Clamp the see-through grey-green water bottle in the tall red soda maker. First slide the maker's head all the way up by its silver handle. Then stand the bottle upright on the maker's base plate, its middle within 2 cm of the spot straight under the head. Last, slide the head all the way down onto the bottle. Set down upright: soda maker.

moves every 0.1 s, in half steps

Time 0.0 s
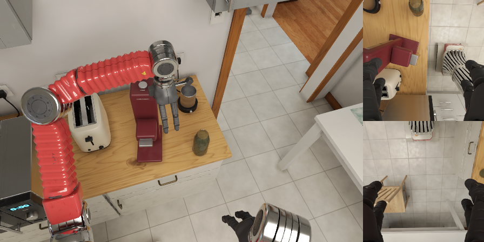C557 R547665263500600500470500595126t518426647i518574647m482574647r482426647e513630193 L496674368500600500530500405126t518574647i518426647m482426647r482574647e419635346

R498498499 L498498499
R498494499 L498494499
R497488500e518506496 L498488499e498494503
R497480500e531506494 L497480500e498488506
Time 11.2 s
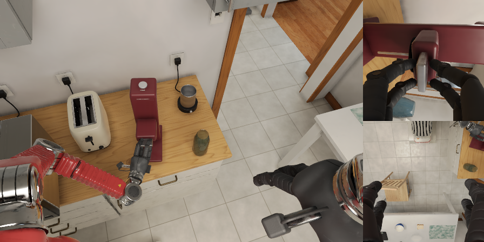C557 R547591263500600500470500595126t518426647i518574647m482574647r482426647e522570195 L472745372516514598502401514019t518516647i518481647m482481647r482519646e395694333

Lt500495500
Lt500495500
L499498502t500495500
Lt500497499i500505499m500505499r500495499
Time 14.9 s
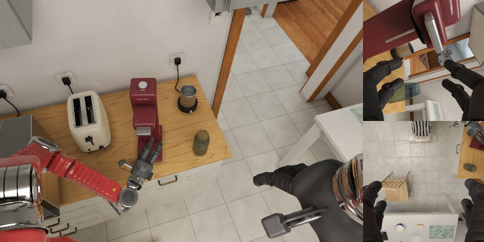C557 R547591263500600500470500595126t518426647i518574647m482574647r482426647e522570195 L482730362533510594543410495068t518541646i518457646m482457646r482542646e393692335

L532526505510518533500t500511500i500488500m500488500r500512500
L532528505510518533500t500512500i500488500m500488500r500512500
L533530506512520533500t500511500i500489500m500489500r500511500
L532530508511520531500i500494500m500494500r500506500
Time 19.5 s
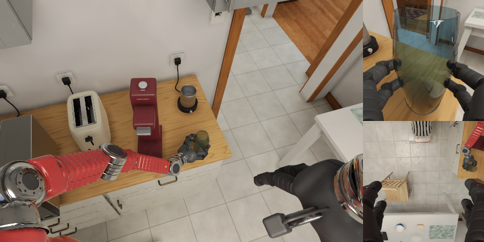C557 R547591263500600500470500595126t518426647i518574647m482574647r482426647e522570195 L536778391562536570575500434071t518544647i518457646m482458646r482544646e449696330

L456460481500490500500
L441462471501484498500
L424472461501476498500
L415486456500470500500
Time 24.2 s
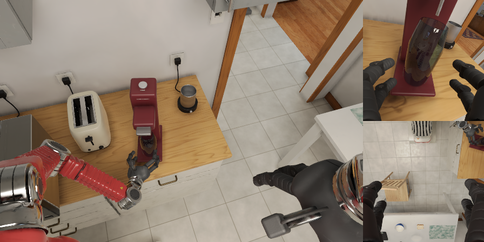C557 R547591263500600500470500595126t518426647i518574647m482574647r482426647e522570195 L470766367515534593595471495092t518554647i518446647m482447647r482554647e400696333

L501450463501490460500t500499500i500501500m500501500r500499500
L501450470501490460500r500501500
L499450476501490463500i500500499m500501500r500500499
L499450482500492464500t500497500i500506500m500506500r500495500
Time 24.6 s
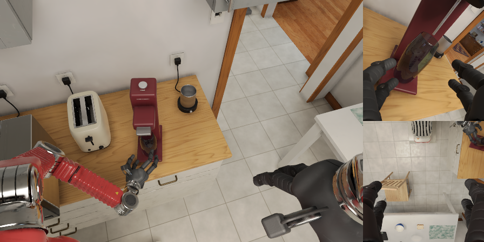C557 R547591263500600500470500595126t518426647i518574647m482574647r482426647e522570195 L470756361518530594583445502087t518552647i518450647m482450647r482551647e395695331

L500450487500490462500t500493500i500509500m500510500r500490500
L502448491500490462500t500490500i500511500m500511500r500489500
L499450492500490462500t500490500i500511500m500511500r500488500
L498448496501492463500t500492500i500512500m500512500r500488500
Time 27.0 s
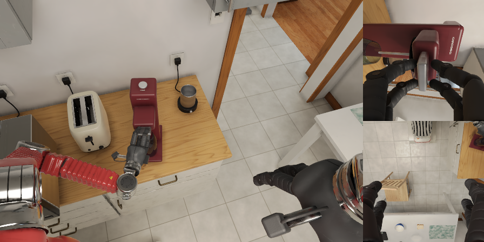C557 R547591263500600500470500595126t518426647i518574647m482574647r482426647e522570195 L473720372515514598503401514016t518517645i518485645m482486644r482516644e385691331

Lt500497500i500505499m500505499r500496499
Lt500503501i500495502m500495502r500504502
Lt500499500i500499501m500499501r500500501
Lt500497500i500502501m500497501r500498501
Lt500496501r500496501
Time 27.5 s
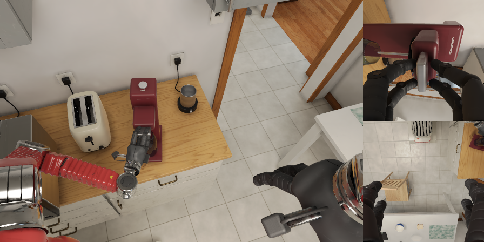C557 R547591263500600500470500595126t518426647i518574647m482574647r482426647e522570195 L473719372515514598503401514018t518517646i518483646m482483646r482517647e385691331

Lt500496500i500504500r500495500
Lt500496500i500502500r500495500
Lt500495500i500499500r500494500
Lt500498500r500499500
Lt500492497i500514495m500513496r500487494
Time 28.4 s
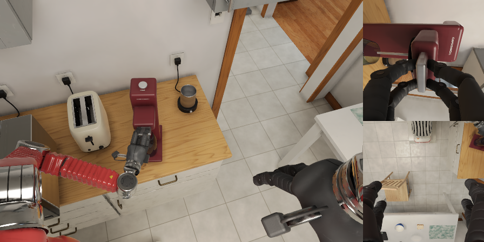C557 R547591263500600500470500595126t518426647i518574647m482574647r482426647e522570195 L473719373515514598503401513008t518510646i518487646m482486645r482511646e386691331

L498548496
L498576499
L497590498
L498586496
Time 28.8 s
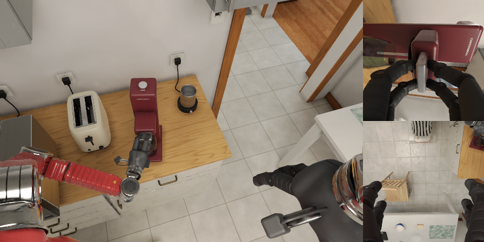C557 R547591263500600500470500595126t518426647i518574647m482574647r482426647e522570195 L473733373515513598502401513008t518510646i518487646m482487645r482511646e388695327

L498570496t500484491i500526486m500522489r500475486
L498552496t500494497i500510496m500508497r500491496
L497538498t500501500i500500501m500500501r500500501
L498520499i500499500m500499500r500500499
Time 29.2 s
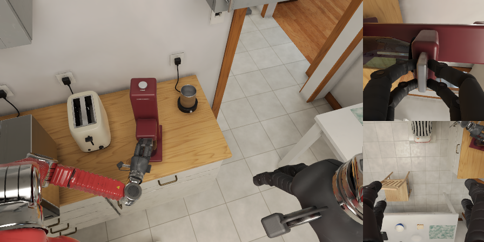C557 R547591263500600500470500595126t518426647i518574647m482574647r482426647e522570195 L473745372516513598502401513010t518512646i518486646m482486645r482513646e391699323

L498506499i500499500m500499500r500499500
Lt500499499i500498500m500498500r500498499
Lt500500499i500496500m500496500r500500499
Lt500505499i500493500m500492500r500506499
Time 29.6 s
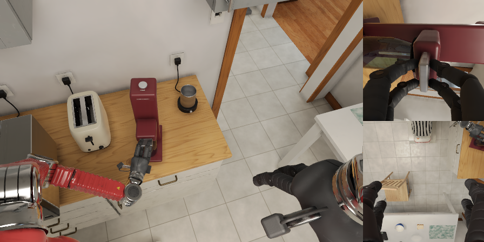C557 R547591263500600500470500595126t518426647i518574647m482574647r482426647e522570195 L473746372516514598503401513015t518516646i518485646m482484645r482516647e391699323

L500498500t500510499i500490500m500489501r500510499
L498492499t500514499i500489500m500488501r500514499
L496490482t500509500r500509500
L492492458t500503501m500496500r500504500
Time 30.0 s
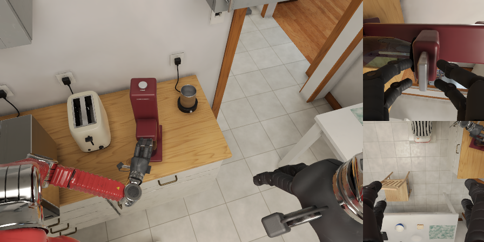C557 R547591263500600500470500595126t518426647i518574647m482574647r482426647e522570195 L472745371516514598503401514039t518529645i518474646m482472646r482528646e391699322

L486496433m500499500
L483498418m500501500
L487498426
L491498450
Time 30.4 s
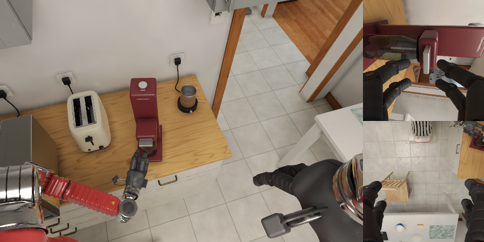C557 R547591263500600500470500595126t518426647i518574647m482574647r482426647e522570195 L470745356516514598503401514040t518528647i518472646m482472646r482529646e388701315

L495498473
hold
hold
hold
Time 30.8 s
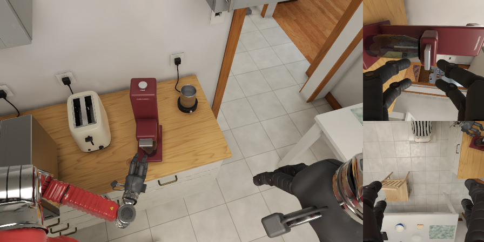C557 R547591263500600500470500595126t518426647i518574647m482574647r482426647e522570195 L469745353515514598503401514040t518528647i518472646m482472646r482529646e388702314

hold
hold
hold
hold
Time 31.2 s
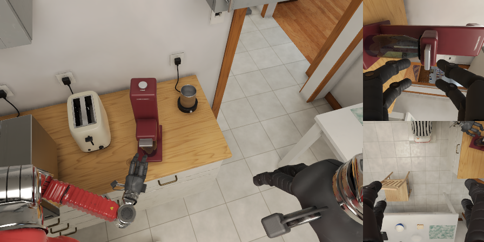C557 R547591263500600500470500595126t518426647i518574647m482574647r482426647e522570195 L469745353515514598503401514040t518528647i518472646m482472646r482529646e388702314

hold
hold
hold
hold
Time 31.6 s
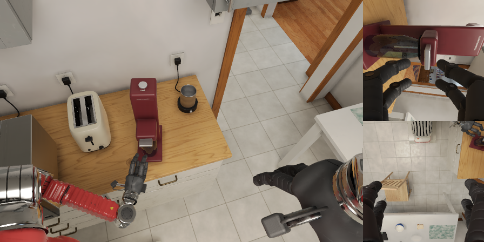C557 R547591263500600500470500595126t518426647i518574647m482574647r482426647e522570195 L469745353515514598503401514040t518528647i518472646m482472646r482529646e388702314

done
